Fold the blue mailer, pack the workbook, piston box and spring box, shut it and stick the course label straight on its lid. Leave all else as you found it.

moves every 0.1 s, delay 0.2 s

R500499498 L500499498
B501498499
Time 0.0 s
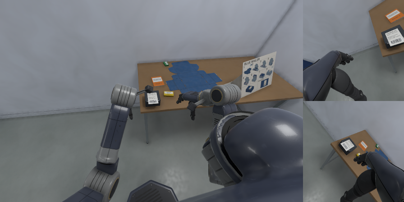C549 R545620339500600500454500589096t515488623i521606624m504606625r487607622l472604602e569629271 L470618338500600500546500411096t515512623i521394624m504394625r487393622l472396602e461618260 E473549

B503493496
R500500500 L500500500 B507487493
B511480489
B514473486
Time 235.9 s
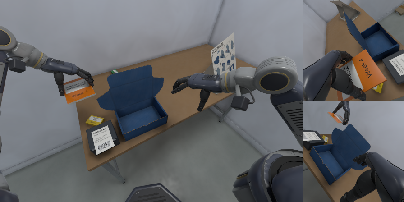C548 R535581325479597515422474557096t515488623i521605625m504606625r487607621l472605602e621581269 L424582337499600496417497444096t515507625i521391622m504391623r488392621l472397603e384578267 E492548

L525500456502501498500e490505473
L530502460502501499500e493503479
L536506468502501500500t499479503i499510503m500502500r500509502e499506491
L542511486504503502500e505505509
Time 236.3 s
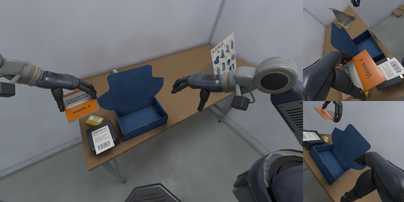C548 R535581325479597515422474557096t515488623i521605625m504606625r487607621l472605602e621581269 L435583317499600500417499444096t515507625i521391622m504391623r488392621l472397603e380581256 E492548

L546514503506504504500e509499524
L546515514507504505500e513496532
L544515520507504505500e519500537
L543515521507504505500e523502538
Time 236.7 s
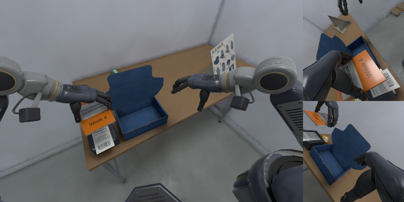C548 R535581325479597515422474557096t515488623i521605625m504606625r487607621l472605602e621581269 L456589315493599508415498448096t515507625i520391622m504391623r487392621l472397603e384581265 E492548

L542516521507503505500e523499535
L542516522507503505500e524497533
L542516522507504504500e526495531
L542516522507504504500
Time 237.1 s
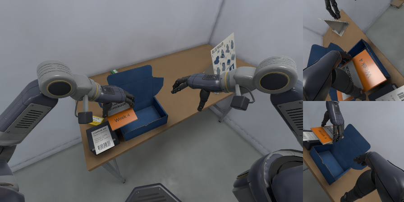C548 R535581325479597515422474557096t515488623i521605625m504606625r487607621l472605602e621581269 L474596325485597518412496452096t515507625i520391622m504391623r487392621l472397603e394580281 E492548

L539515520507503505500
L524508512
L507502504
L499499500
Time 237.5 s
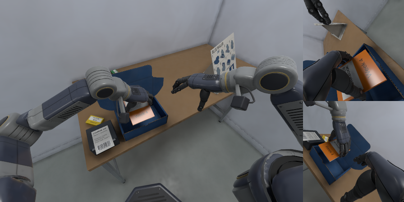C548 R535581325479597515422474557096t515488623i521605625m504606625r487607621l472605602e621581269 L490602334480594526410493456096t515507625i520391622m504391623r487392621l472397603e405578292 E492548

hold
hold
hold
L500499500
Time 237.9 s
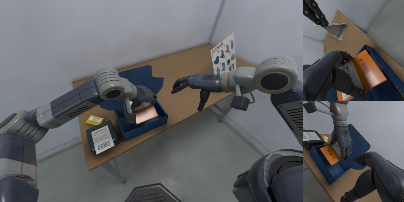C548 R535581325479597515422474557096t515488623i521605625m504606625r487607621l472605602e621581269 L490602334481594527410494456096t515507625i520391622m504391623r487392621l472397603e406579292 E492548

L499499500
hold
hold
hold
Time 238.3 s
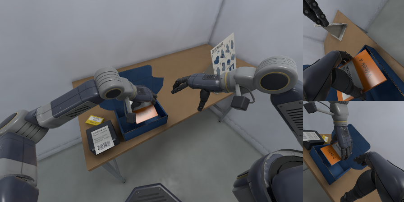C548 R535581325479597515422474557096t515488623i521605625m504606625r487607621l472605602e621581269 L490602334481594527410494456096t515507625i520391622m504391623r487392621l472397603e406579292 E492548

Lt497479503i501510503r501509502
hold
hold
hold
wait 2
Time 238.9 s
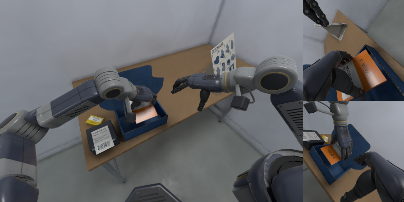C548 R535581325479597515422474557096t515488623i521605625m504606625r487607621l472605602e621581269 L490602334481594527410494456096t515507624i521392622m504391623r487392621l472397603e406579292 E492548

hold
Lt499478503
L499501500
L498510504501500500500
L496520508502500501500
L495526509502500501500
L495527509502500501500
L496526505501500500500e497512492
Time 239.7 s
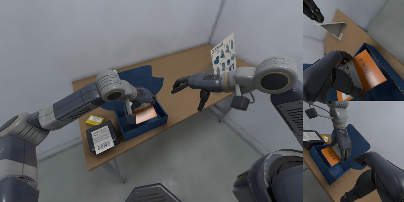C548 R535581325479597515422474557096t515488623i521605625m504606625r487607621l472605602e621581269 L489609337480594528410494456096t515507625i521391622m504391623r487392621l472397603e405583290 E492548

L498525501499500499500
L499524500498500499500
L499524500497500498500
L498521502493500496500
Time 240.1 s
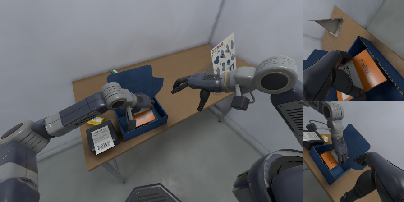C548 R535581325479597515422474557096t515488623i521605625m504606625r487607621l472605602e621581269 L488622340480594527410494456096t515507625i521391622m504391623r487392621l472397603e404589286 E492548

L498518502488500494500
L498516503486500493500
L498516503485500492500
L498515502487500493500
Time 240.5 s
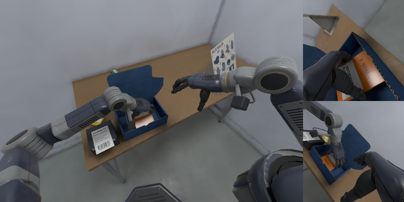C548 R535581325479597515422474557096t515488623i521605625m504606625r487607621l472605602e621581269 L487631341488599512410494457096t515507625i521391622m504391623r487392621l472397603e405594284 E492548

L498514501491500495500e503504500
L498513501494500496500
L498512501495500497500
L499508500
